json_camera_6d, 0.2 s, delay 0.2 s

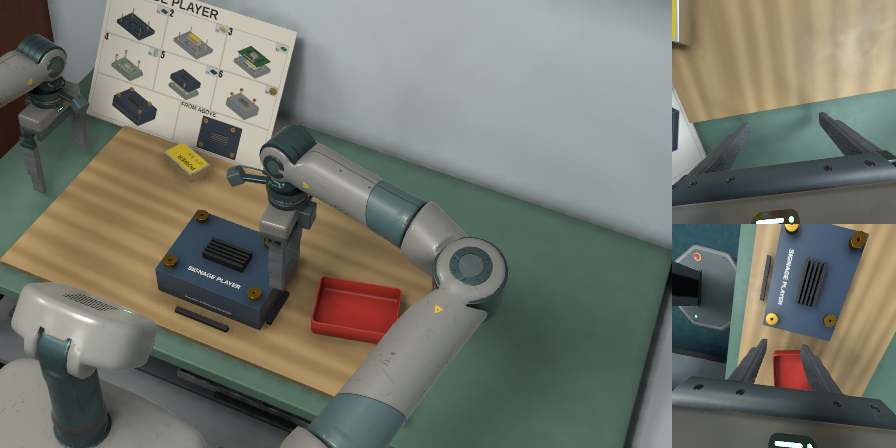R -87 73 1687, -6 69 72, 32 -67 67, 62. L -545 -118 1968, -6 69 72, -42 63 -65, 128. Base. Camera 2214, 7 -69 -72
{"right": {"position": [-0.087, 0.073, 1.687], "rotation": [-0.946, -0.272, 0.180, 0.320, -0.670, 0.670], "gripper": 0.062}, "left": {"position": [-0.545, -0.118, 1.968], "rotation": [0.905, 0.341, -0.253, -0.420, 0.634, -0.650], "gripper": 0.128}, "base": [0.000, 0.000, 0.000]}

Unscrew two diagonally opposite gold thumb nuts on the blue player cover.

{"right": {"position": [-0.117, 0.061, 1.698], "rotation": [-0.918, -0.326, 0.226, 0.391, -0.646, 0.656], "gripper": 0.062}, "left": {"position": [-0.554, -0.104, 1.990], "rotation": [0.914, 0.333, -0.233, -0.401, 0.645, -0.650], "gripper": 0.128}, "base": [0.000, 0.000, 0.000]}
